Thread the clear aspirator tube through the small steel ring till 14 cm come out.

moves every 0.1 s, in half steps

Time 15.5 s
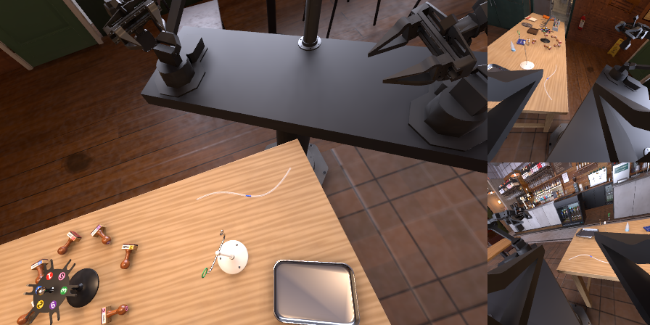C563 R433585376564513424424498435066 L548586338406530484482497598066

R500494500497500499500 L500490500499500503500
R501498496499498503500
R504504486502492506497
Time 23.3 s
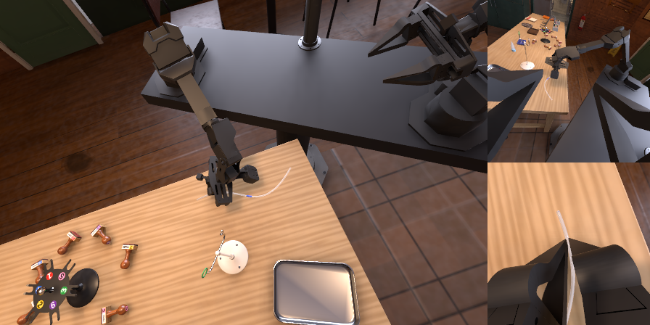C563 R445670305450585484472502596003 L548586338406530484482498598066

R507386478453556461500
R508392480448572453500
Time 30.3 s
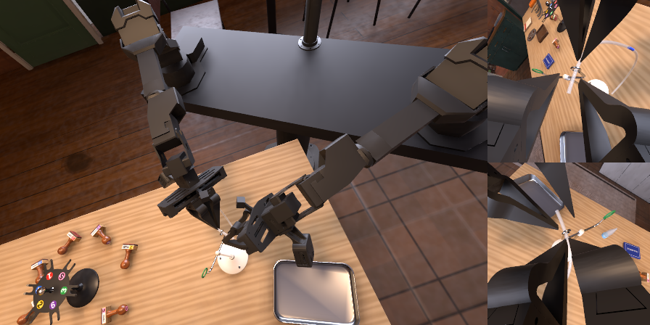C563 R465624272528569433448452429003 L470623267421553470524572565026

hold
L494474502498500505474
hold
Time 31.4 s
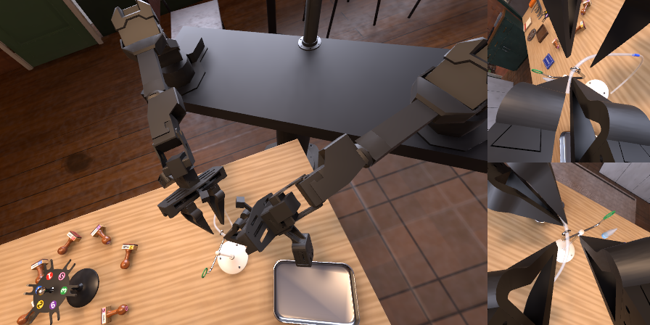C563 R465624272528569433449452429030 L470623267421553470524572565003

R503462501492500496500
R501440510490500495500
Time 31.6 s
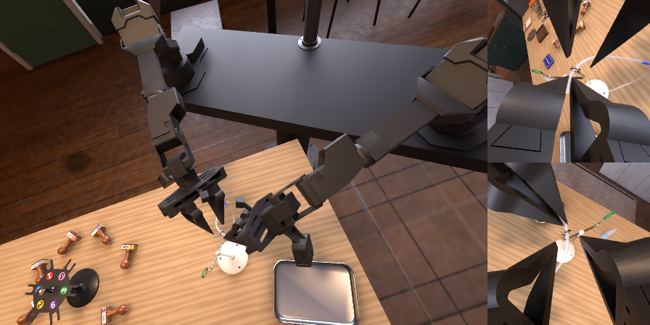C563 R465624272528569433448452429030 L470623267421553470524572565003

R501424521488500496500 L501460497496500508500
R499410534 L509438495493500511500
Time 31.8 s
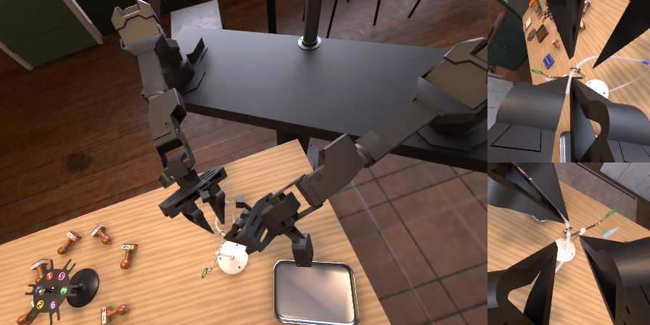C563 R465626272528570434448452429030 L470623267421553470524572565003

R499394547 L522430490
R498396560 L535432484493498511500
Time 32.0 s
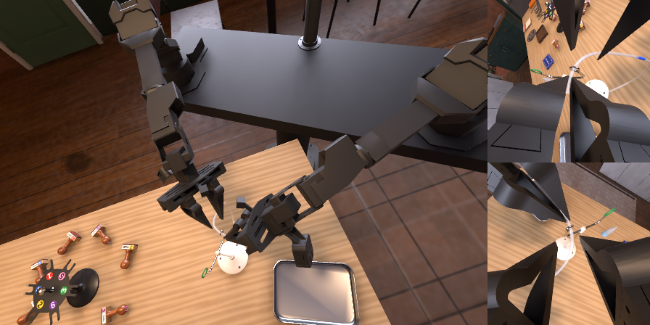C563 R465622275528569433448452429030 L470624267421553471525572565003

R498400566 L548434479
R497404571 L555450477
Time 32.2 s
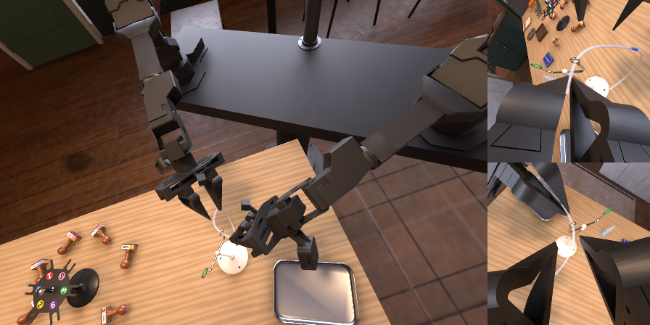C563 R464619280528569433448452429030 L473624266421553471525572565003

R498406566 L556472478
R498412560 L554490479
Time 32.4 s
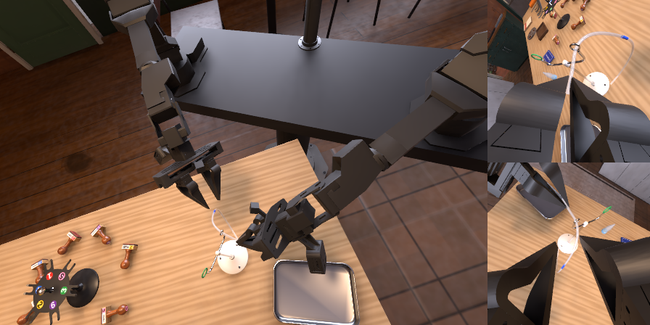C563 R464616285528569433448452429030 L477626264420553471525573564003

R498420549 L548518479496496508500
R498430537 L541550479499496503500
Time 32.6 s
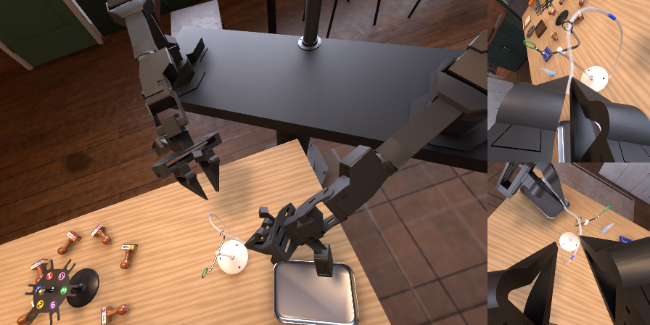C563 R464614288528568432448451430030 L481631263420553471525573564003

R498436526 L533564480501496502500
L524568483501496502500
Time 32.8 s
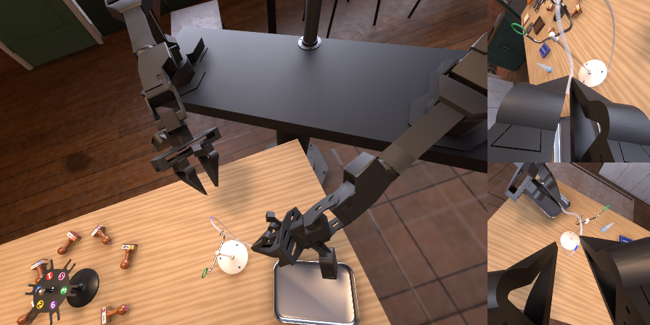C563 R464613290528568432448451430030 L483636262420553470525573564003

L518570485
R501446508 L515564488
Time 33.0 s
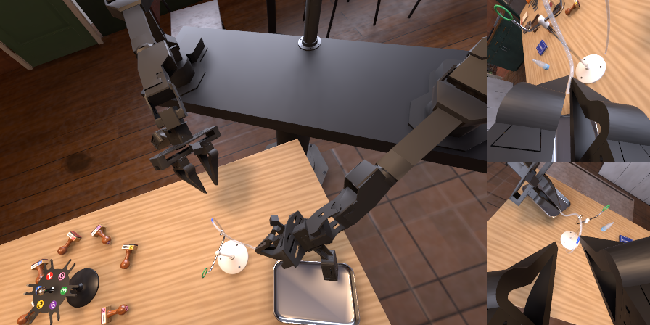C563 R464613291528568432448451430030 L485643261421553470525573564003

L513546489
L510528492
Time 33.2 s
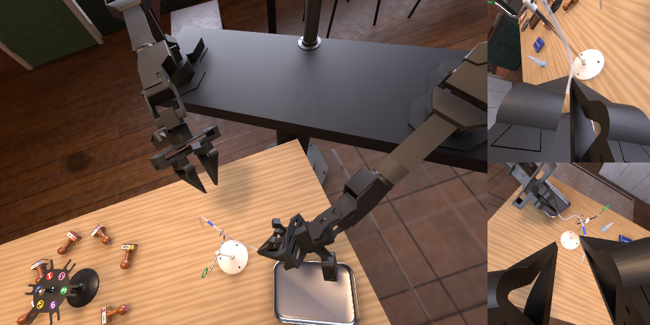C563 R464613291528568432448451430030 L486648260421553470525573564003

L506514494
hold
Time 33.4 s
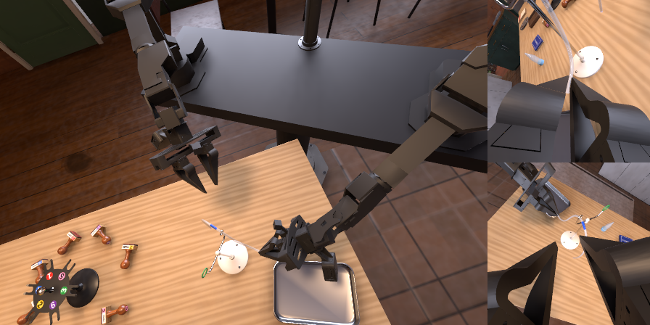C563 R464613291528568432448451430030 L486650260421553470524573564003

hold
hold
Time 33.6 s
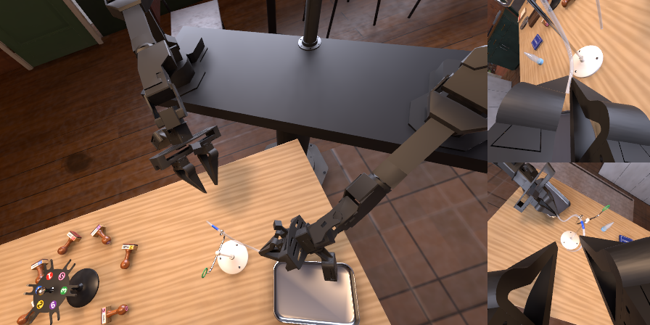C563 R464613291528568432448451430030 L486651260421553470524572565003

hold
hold
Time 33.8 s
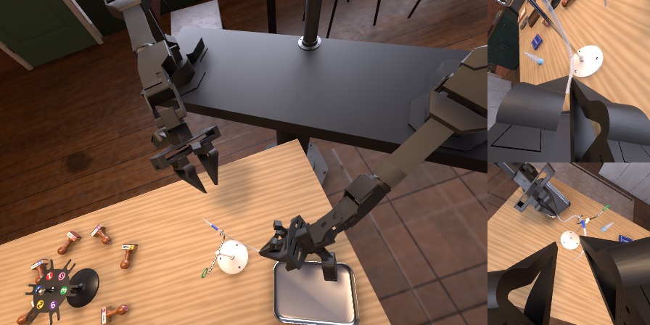C563 R464613291528568432448451430030 L486651260421553470524572565003

hold
hold
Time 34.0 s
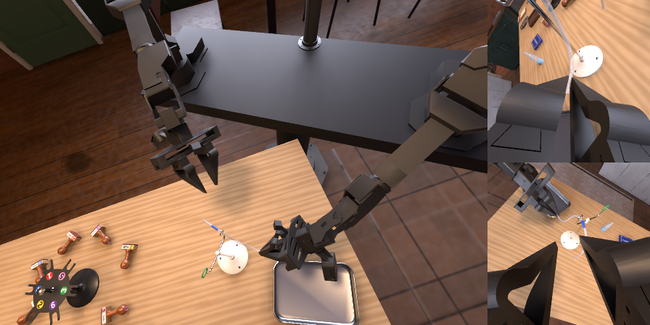C563 R464613291528568432448451430030 L486651260421553470524572565003

hold
hold
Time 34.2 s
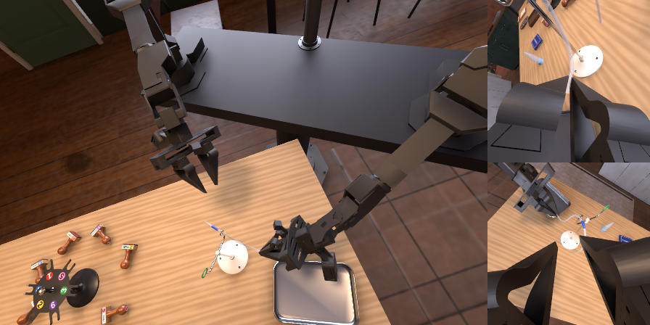C563 R464613291528568432448451430030 L486651260421553470524572565003

hold
hold
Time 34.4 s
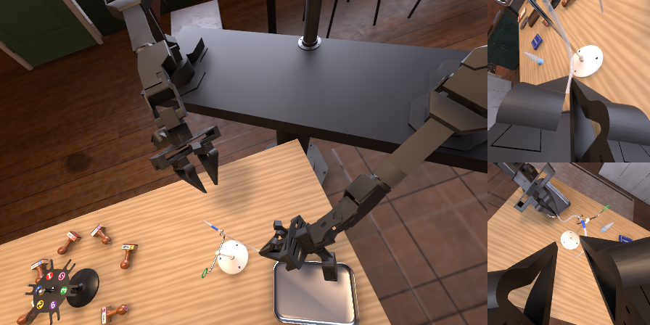C563 R464613291528568432448451430030 L486651260421553470524572565003

hold
hold
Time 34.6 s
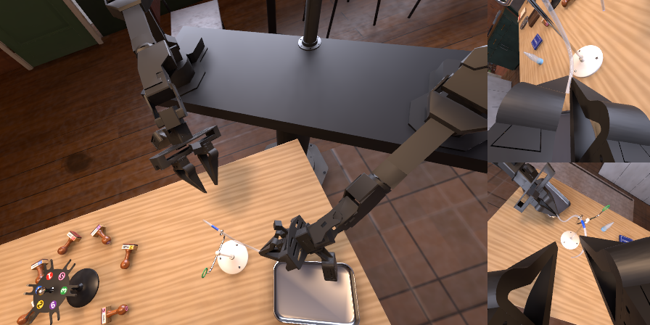C563 R464613291528568432448451430030 L486651260421553470524572565003

hold
hold
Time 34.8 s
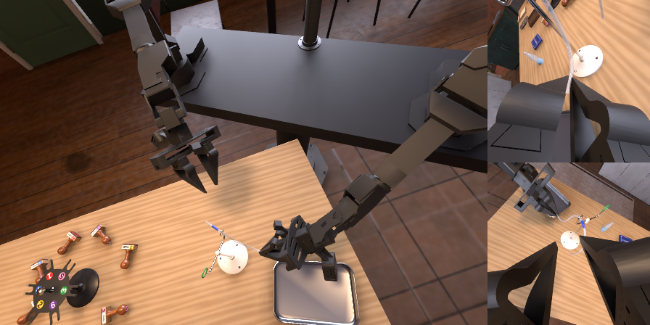C563 R464613291528568432448451430030 L486651260421553470524572565003

L505494496
L508500497
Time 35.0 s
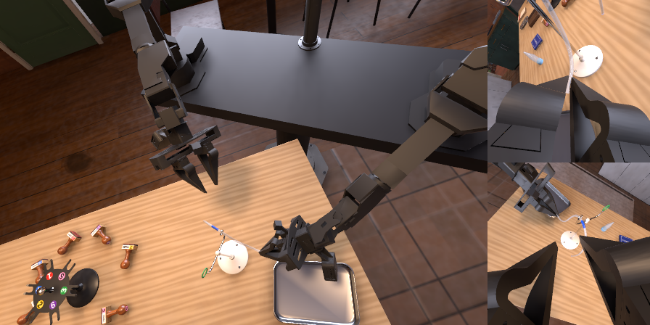C563 R464613291528568432448451430030 L486651260421553470524572565003

L511504496500500500500
L511504494
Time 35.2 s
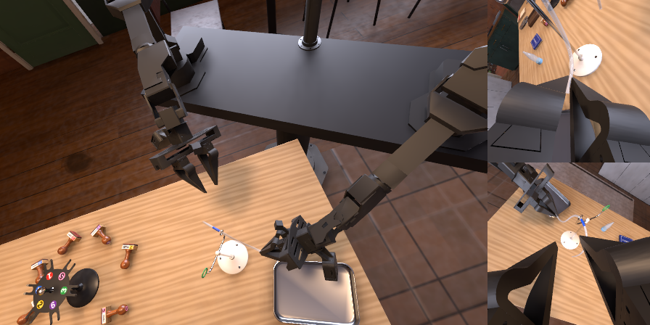C563 R464613291528568432448451430030 L487652260421553470524572565003

L509500495
hold
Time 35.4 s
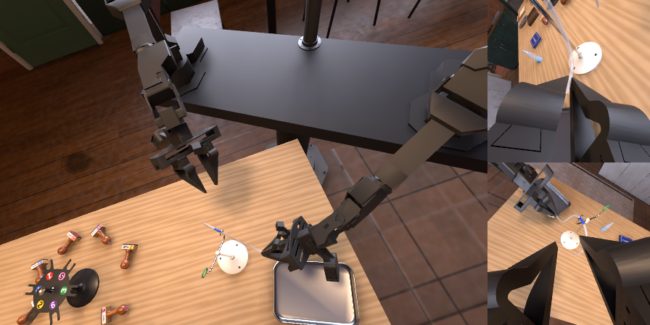C563 R464613291528568432448451430030 L488653260421554470524572565003

hold
hold
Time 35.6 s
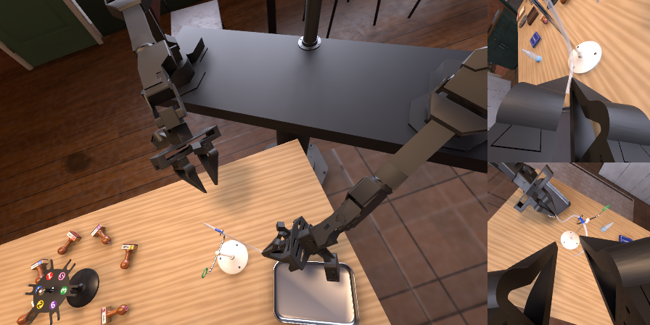C563 R464613291528568432448451430030 L488653260421554470524572565003

hold
hold
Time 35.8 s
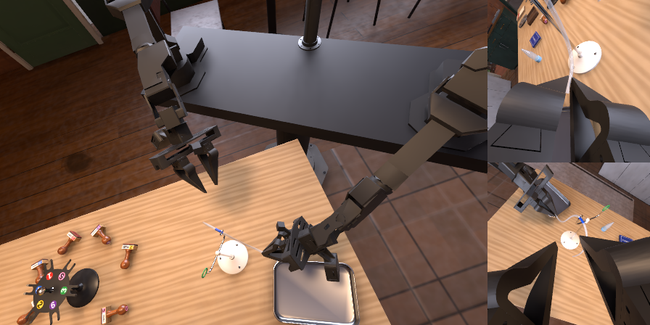C563 R464613291528568432448451430030 L488653260421554470524572565003

L501490497499500503532
hold
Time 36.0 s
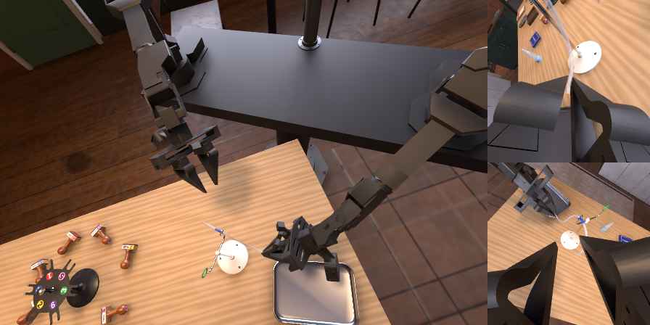C563 R464613291528568432448451430030 L488653260421554470524572565018

hold
hold
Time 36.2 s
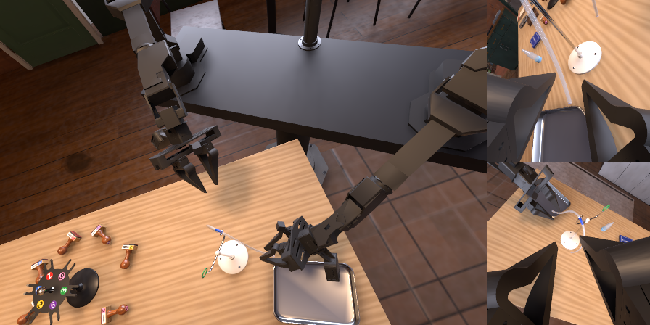C563 R464613291528568432448451430030 L488653260421553470524572565035

L502478495499500503500
L505452490496500506500
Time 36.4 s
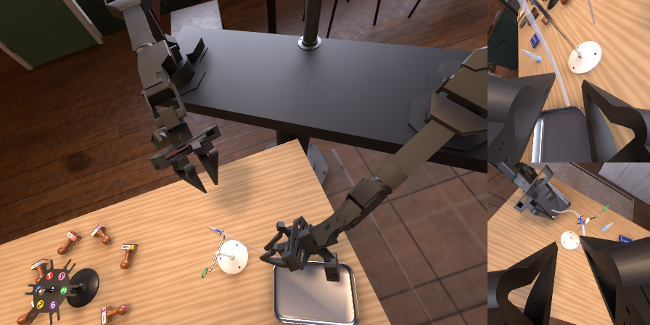C563 R464613291528568432448451430030 L488653260421553470524572565035

L516434486494500508500
L533426480
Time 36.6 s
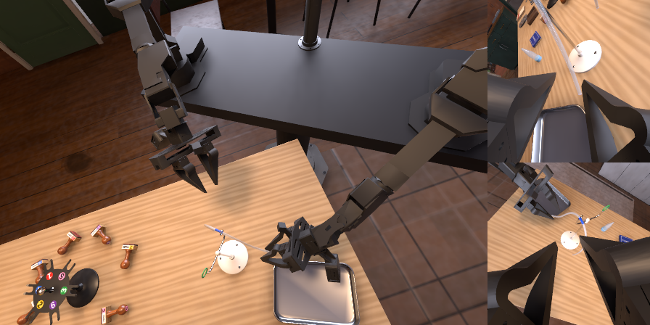C563 R464613291528568432448451430030 L489654259421554470525572565035

L550412474
L562398470493498509500
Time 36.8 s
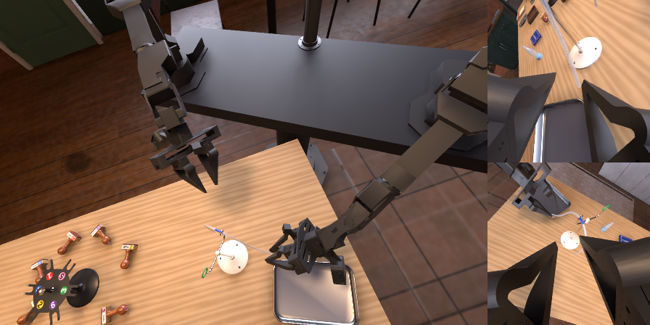C563 R464613291528568432448451430030 L492652258421554471525572565035

L564388471
L562378472
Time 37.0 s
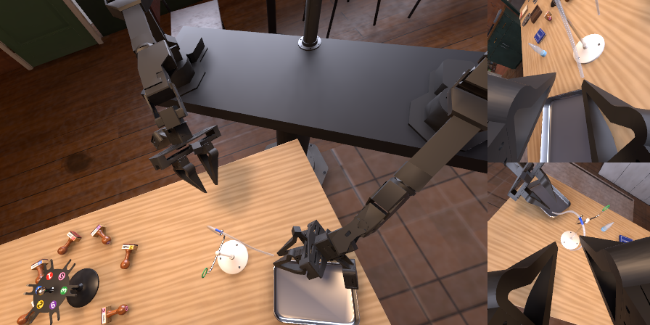C563 R464613291528568432448451430030 L497649256421554470524572565035

L555372475
L543370477491500510500
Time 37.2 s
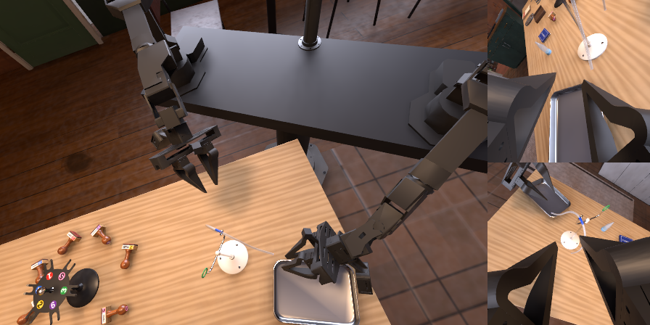C563 R464613291528568432448451430030 L502643254421553470524572565035

L531380481
L519398487
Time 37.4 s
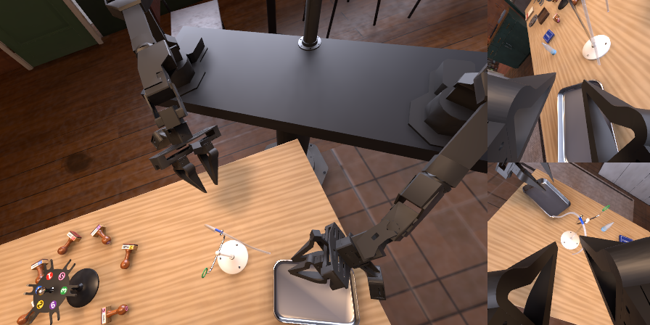C563 R464613291528568432448451430030 L505638252421553469523572565035

L512416492
hold
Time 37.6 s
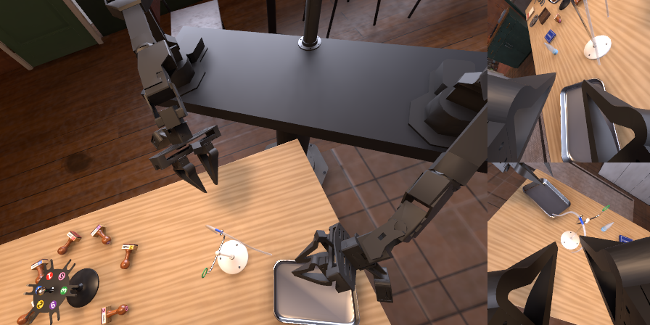C563 R464613291528568432448451430030 L506636252421553470523572565035

hold
hold
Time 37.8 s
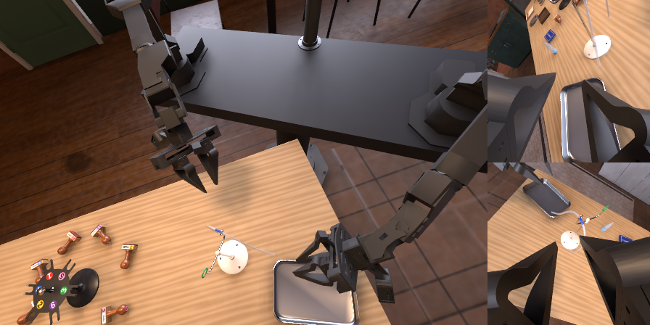C563 R464613291528568432448451430030 L506636252421553470524572565035

hold
hold
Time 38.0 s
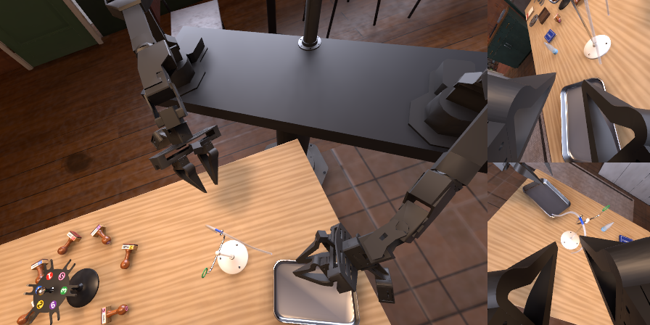C563 R464613291528568432448451430030 L506636252421553470524572565035

hold
hold
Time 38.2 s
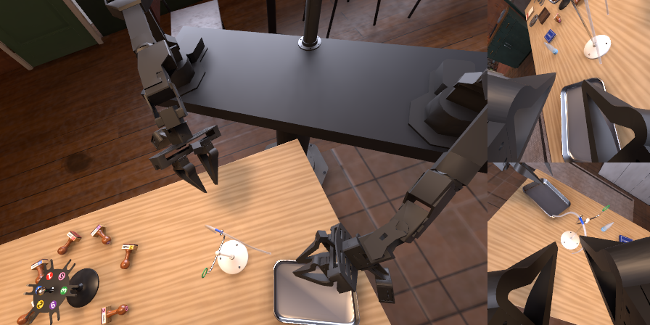C563 R464613291528568432448451430030 L506636252421553470524572565035

hold
hold
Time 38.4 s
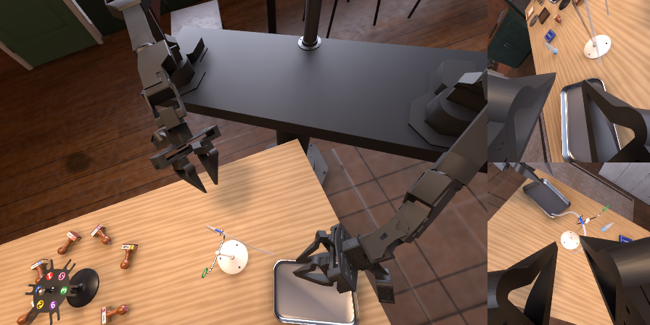C563 R464613291528568432448451430030 L506636252421553470524572565035

hold
hold
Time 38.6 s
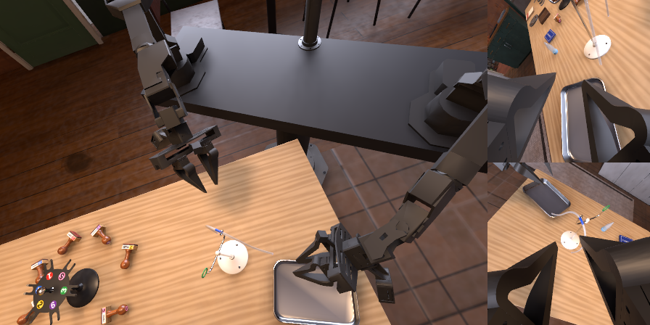C563 R464613291528568432448451430030 L506636252421553470524572565035

hold
hold
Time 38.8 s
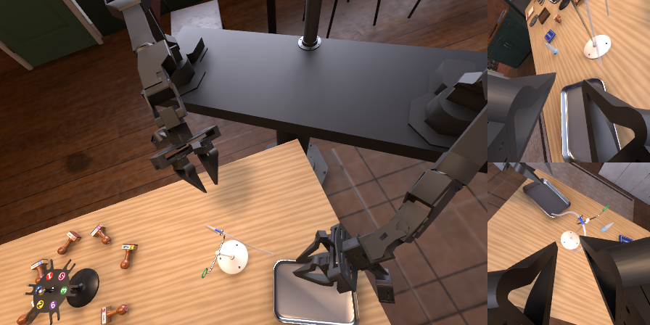C563 R464613291528568432448451430030 L506635252421553470524572565035

hold
hold
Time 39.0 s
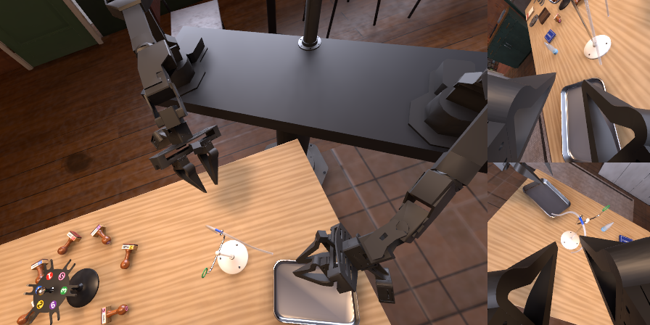C563 R464613291528568432448451430030 L506635252421553470524572565035

done
